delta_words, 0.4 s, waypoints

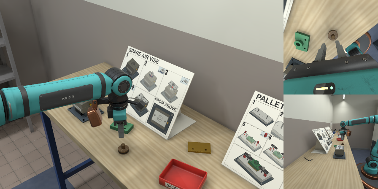R -99 704 883, 0 100 1, 9 1 -100, 32. Camera 1678, -1 52 85, 100 3 0

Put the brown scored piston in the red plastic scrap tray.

R right 3 down 57 near 8 tipnear 1
